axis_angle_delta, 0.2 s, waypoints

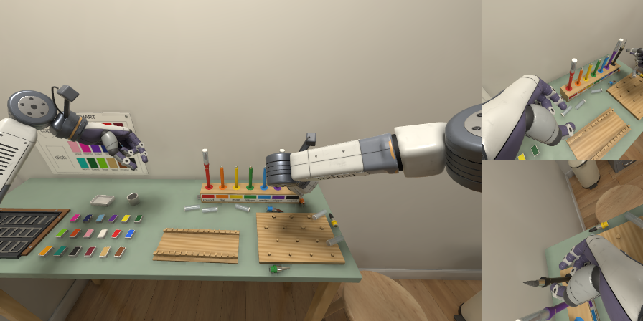R 682 -184 162, 92 -1 -38, -23 -82 -53, 14, tips 15 26 124, 15 68 125, 6 43 74, -10 40 66, -21 39 59. L 585 280 262, -26 -57 -78, -95 31 8, 13, tips 15 -27 124, 15 -66 126, 6 -43 74, -10 -40 66, -21 -39 60. Base. Camera 139 1 557, 84 1 -55, 1 -100 0

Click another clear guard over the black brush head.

right position: -0.8 -0.1 -0.2; rotation: 0.83 -0.34 -0.45 10.1; gripper: 1.4; thumb: 0.1 0.0 0.0; index: 0.0 0.0 0.0; middle: 0.0 0.0 0.0; ring: 0.0 0.0 0.0; little: 0.0 0.0 0.0
left position: 0.0 0.0 0.0; gripper: 1.3; thumb: 0.0 0.1 0.0; index: 0.0 0.0 0.0; middle: 0.0 0.0 0.0; ring: 0.0 -0.1 -0.1; little: 0.0 0.0 0.0
base: 0.0 0.0 0.0
